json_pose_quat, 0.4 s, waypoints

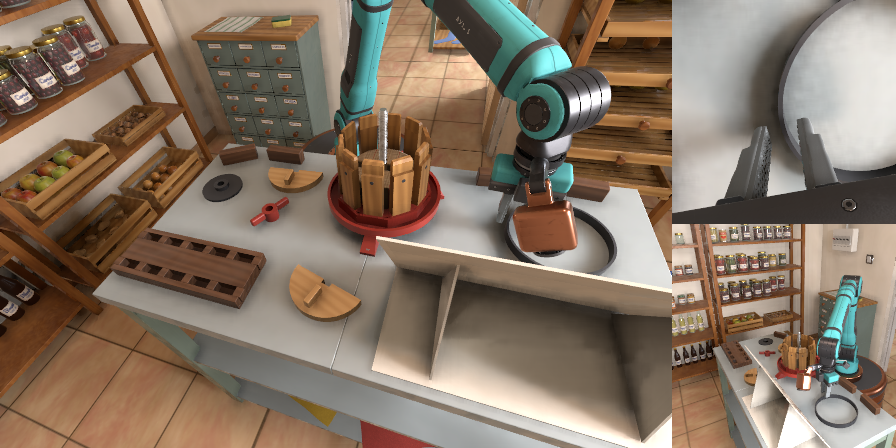R 796 202 38, 0 0 -100, 50 87 0, 24. Camera 1179 -123 508, -68 0 -74, 11 99 -10
{"arm": {"position": [0.796, 0.202, 0.038], "rotation": [0.000, 0.258, 0.966, -0.001], "gripper": 0.024}}

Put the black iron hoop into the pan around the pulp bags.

{"arm": {"position": [0.795, 0.201, 0.019], "rotation": [0.001, 0.256, 0.967, -0.002]}}
